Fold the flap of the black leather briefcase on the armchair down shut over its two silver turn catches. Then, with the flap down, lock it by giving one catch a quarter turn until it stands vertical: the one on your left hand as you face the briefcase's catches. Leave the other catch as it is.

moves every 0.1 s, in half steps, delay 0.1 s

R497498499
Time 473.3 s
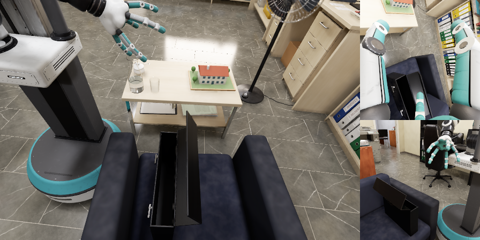C549 R474572409569563535547498412158t500410647i585472647m553573647r447573647l415472647e350472402

Rt500508503i496502502m498497502r503497502l504502502
Rt500537510i482508507m488484507r512485507l518508507
Rt500569507i461516510m475466510r526467510l538517510
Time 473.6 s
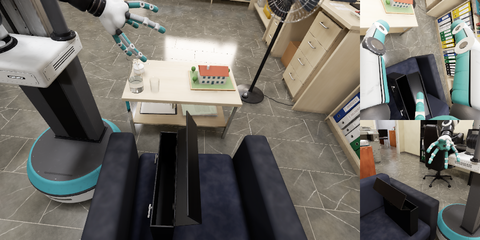C549 R474572409569563535547498412158t500411647i585472647m553572647r448572647l415472647e350472402

Rt500591489i450520507m468456507r533458508l549522507
Rt500579476i455518502m470460502r531461502l545519502
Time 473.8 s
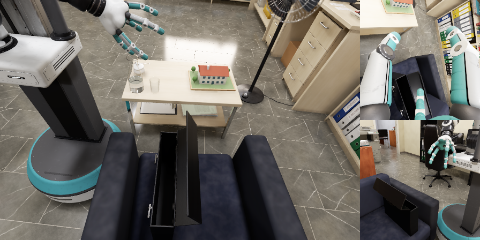C549 R474572409569563535547498412119t500444656i570479653m543560653r457560653l429479653e350472402

Rt500546478i471511499m481475499r520475499l529512499
Rt500518488i494503500m496495500r507492499l506503500
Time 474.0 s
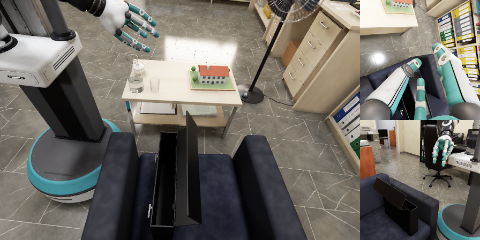C549 R474572409569563535547498412038t500512641i534493656m520528656r482530657l465495656e350472402

Rt500506496i497501499m499498499r501498499l503501499
Rt500496503i494500492m497496492r502496492l507500492
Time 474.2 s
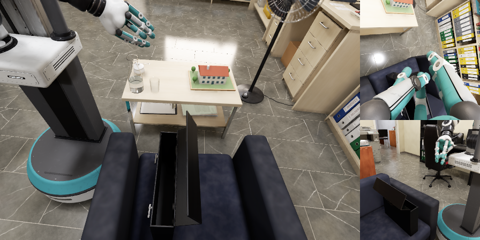C549 R474572409569563535547498412035t500520634i529495656m516523656r486524656l470497656e350472402

Rt500490507i488500474m496494475r503492475l509498473
Rt500484510i496497459m500499458r499497459l504496459
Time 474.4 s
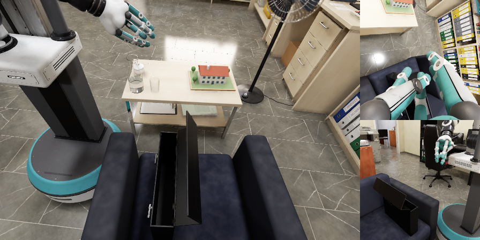C549 R474572409569563535547498412033t500521634i527496654m515522654r487523654l473497654e350472402

Rt500482510i504496464m504504462r496503463l496495464
Rt500485509i509496477r497506474l492495477
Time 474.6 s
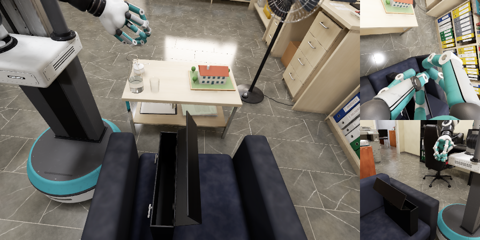C549 R474572409569563535547498412022t500516638i516496632m513516634r487516635l482496632e350472402

Rt500492504m501503491r497505492l494497491
Ri504498496m501502497r498503497
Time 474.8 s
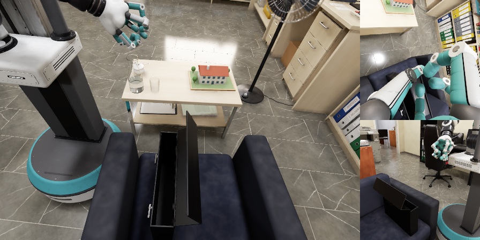C549 R474572409569563535547498412018t500503645i522493612m515519611r486519612l477493612e350472402

Ri502499498r499501498l499499499
R502504495496498502500
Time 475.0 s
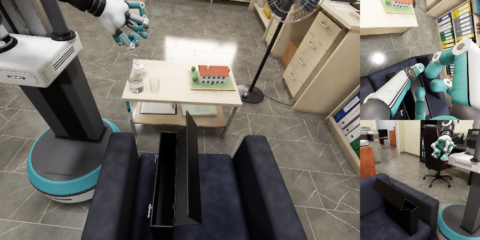C549 R474572409569563535547498412019t500501646i525492609m515521609r485521611l475492609e350472402

R509512485492492501500l500500499
R519524474486488504500
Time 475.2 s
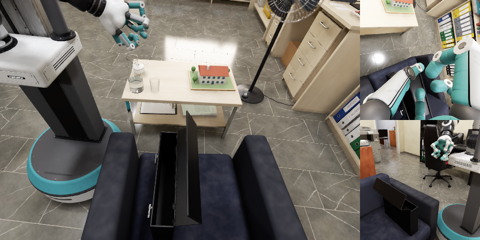C549 R475572408569563535547497412019t500500646i525492608m516521609r484522609l475491609e350472402

R527534464480482505500
R534542454473478508500
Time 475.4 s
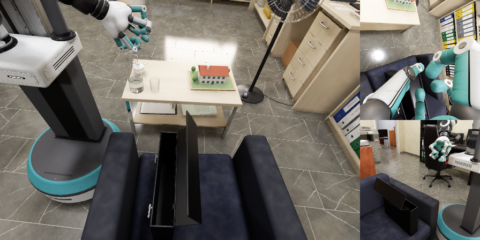C549 R477575405566566535551494414019t500500646i526492608m516521609r484522608l475492608e355473401

R539550445467474508500
R544558441465470509500
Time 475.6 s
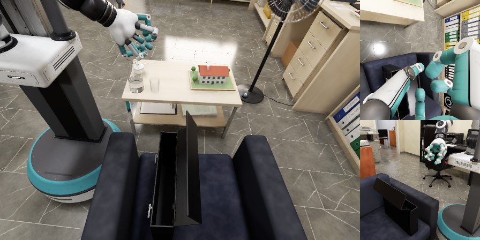C549 R480580401562571534559487420019t500500646i526492608m516521609r484522608l475492608e362474399

R547562439463468510500
R549564439461468511500
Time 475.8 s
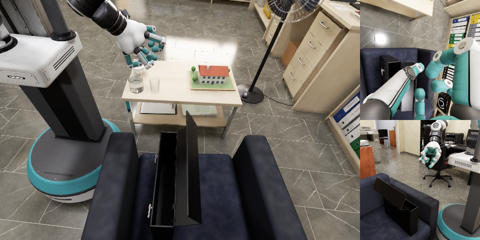C549 R485586394555577531568479430020t500500646i526492608m516521609r484522608l475492608e371477396

R548566441460468509500
R547568444460468509500
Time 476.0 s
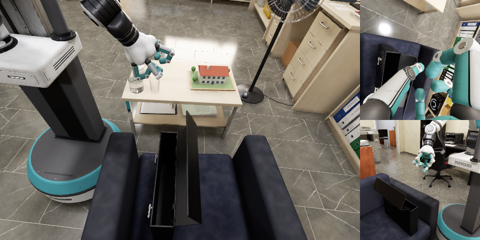C549 R491594387548584526577473442020t500500646i526492608m516521609r484522608l475492608e380481393

R546570446460470509500
R546570451462470508500
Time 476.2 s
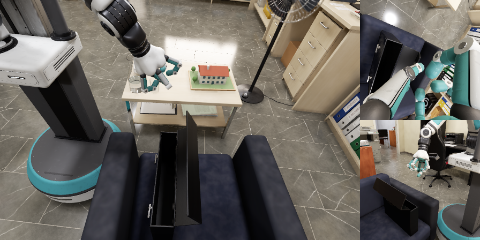C549 R496601381542589519584469456020t500500646i526492608m516521609r484522608l475492608e389486391

R545570458465470509500
R538564468467474508500
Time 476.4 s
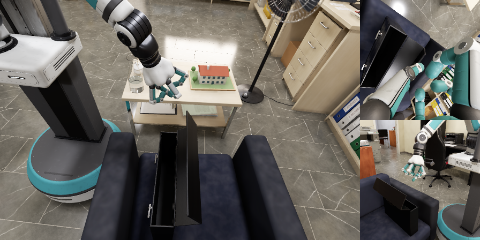C549 R501609375538592511590467471020t500500646i526492608m516521609r484522608l475492608e397492390

R530558478472478506500
R521544488478482505500
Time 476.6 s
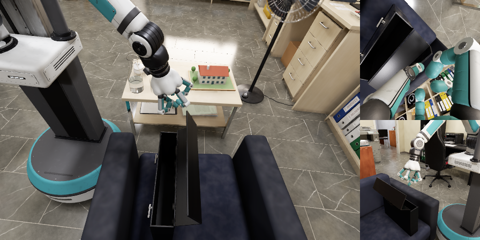C549 R506619370533594501594468488020t500500646i526492608m516521609r484522608l475492608e406500389

R513532494484488503500
R506518499489494500500
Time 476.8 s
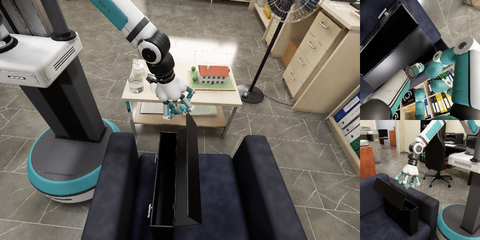C549 R509623369531595496595469496020t500500646i526492608m516521609r484522608l475492608e409503389

R502508499
hold
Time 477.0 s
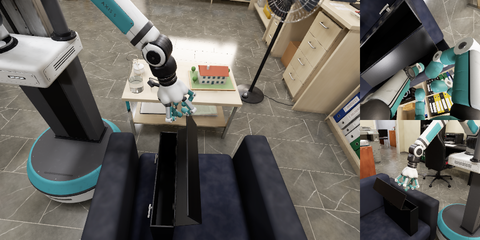C549 R509625369531595494595469498020t500500646i526492608m516521609r484522608l475492608e410504390

hold
hold
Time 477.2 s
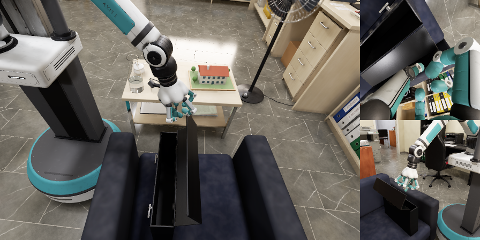C549 R509625369531595494595469498020t500500646i526492608m516521609r484522608l475492608e410504390

hold
R496496502
hold
R496496502
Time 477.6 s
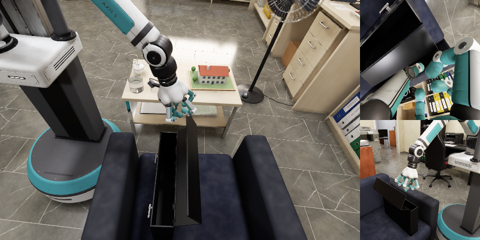C549 R509625369531595494595469498020t500500646i526492608m516521609r484522608l475492608e410504390

hold
hold
R500500500
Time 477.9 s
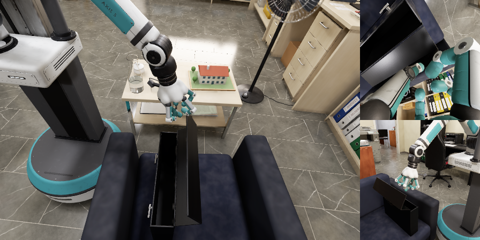C549 R509625369531595494595469498020t500500646i526492608m516521609r484522608l475492608e410503390

R504510498
R508522499
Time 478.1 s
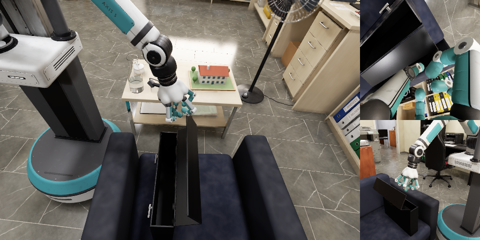C549 R509625369531595494595469498020t500500646i526492608m516521609r484522608l475492608e410504390

R513528499
R515530500
